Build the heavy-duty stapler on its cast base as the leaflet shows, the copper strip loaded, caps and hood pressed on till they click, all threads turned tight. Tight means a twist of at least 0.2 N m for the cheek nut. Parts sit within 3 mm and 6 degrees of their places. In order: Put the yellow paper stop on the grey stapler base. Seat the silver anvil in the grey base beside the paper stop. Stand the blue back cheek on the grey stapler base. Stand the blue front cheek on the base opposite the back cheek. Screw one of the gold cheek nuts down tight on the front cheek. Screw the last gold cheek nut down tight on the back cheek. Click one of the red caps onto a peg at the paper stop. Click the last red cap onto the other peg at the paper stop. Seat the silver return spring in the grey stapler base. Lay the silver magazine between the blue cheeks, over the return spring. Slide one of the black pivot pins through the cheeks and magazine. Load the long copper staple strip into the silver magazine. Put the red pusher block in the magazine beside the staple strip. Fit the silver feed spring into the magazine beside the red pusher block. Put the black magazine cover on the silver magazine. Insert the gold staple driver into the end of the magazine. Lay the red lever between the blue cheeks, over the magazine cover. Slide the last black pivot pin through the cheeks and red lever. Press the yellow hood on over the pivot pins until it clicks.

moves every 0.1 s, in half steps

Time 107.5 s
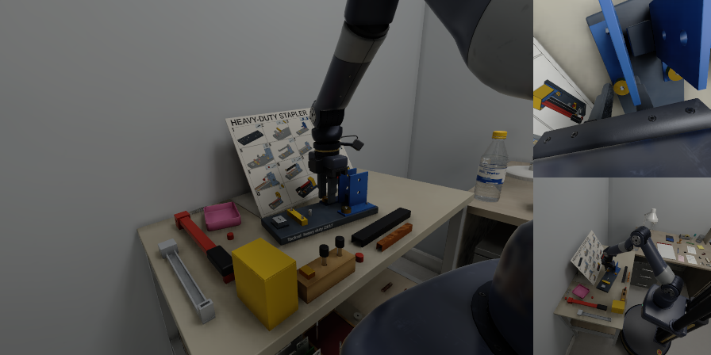C517 R536569410500600501540501408031e547449353

hold
R502498498500508500500
R502498498500560500500
R502498498500594500500
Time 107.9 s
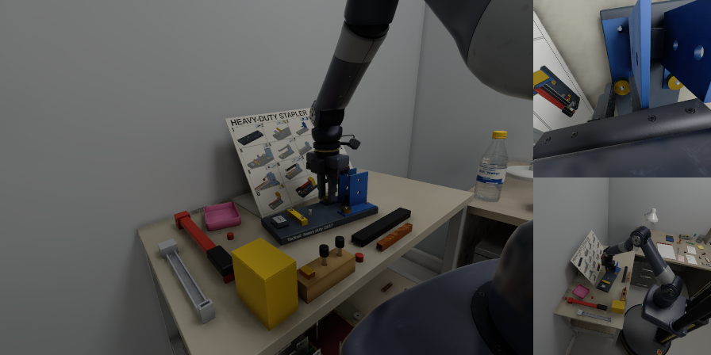C517 R536569410500600501550500413024e547449353

R502498498500608500500
R502498498500610500500
R502498498500610500500
R502498498500610502500
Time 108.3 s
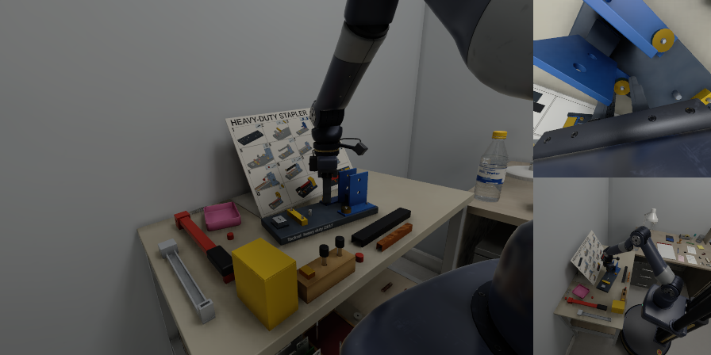C517 R536569410500600500470501405024e547449353

R502498498500612502500
R502498500500606500500
R502498500500576500500
R502498500500536500510
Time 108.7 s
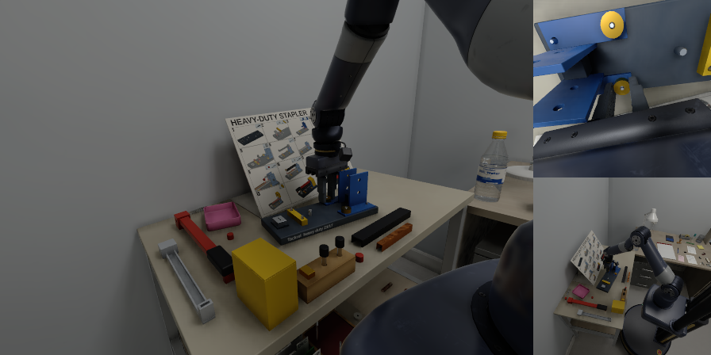C517 R536569410500600501414500449024e547449353

R502498500500478500507
R500498498500426500500
R500498498500404500500
R500498498500398500500
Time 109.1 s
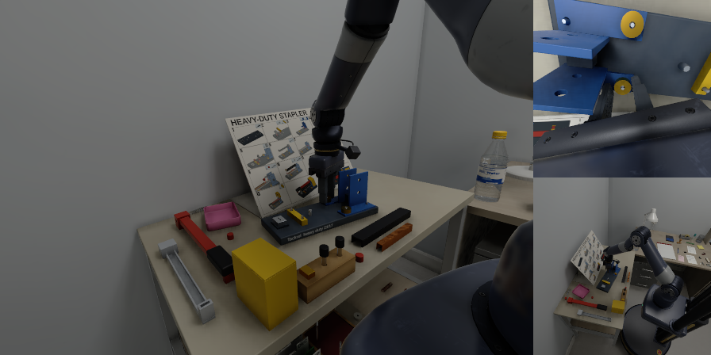C517 R536569410500600500434500425031e547449353

R500500498502400500500
R500500498502400500500
R500498498500402500500
R502498498500402500500
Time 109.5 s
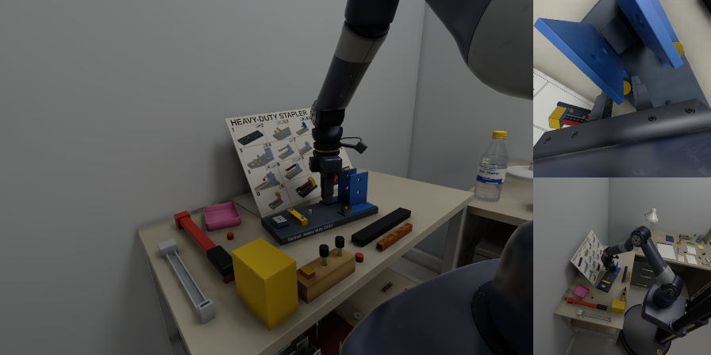C517 R536569410500600501513501401031e547449353

R502498498500400500500
R502498498500410500469
hold
R500500498500508500500
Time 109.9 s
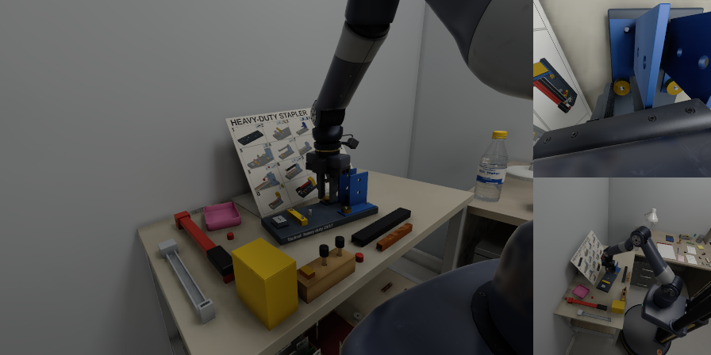C517 R537569410500600500565501424026e547449353

R500500498500560500500
R500500498500594500500
R500500498500608500500
R500500498500610500500
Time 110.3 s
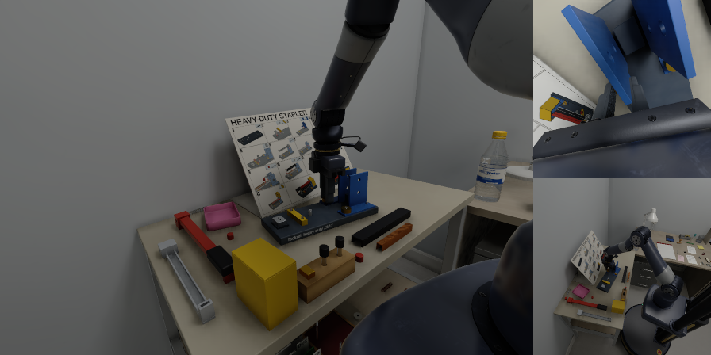C517 R537569410500600501511501401023e547449353

R500500498500610500500
R500500500500610500500
R500500500500610502500
R500498500500604502500
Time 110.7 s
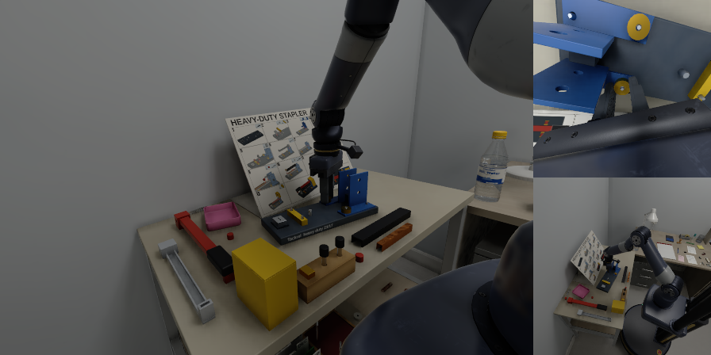C517 R536569409500600501433501425023e547449353

R500498500500576500500
R500498500500544500500
R502498500500520500500
hold
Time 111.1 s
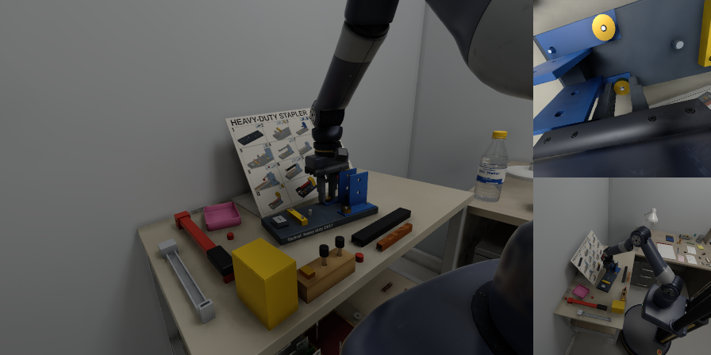C517 R536569409500600500410500457023e547449353

hold
R502498500500458500510
R502498500500414500507
R500500500500400500500
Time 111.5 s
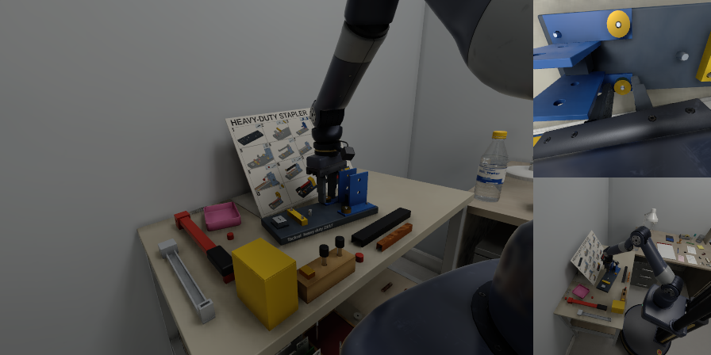C517 R536569410500600500427500431030e547449353

R500500498500400500500
R500498498500400500500
R502498498500402502500
R502498498500400502500
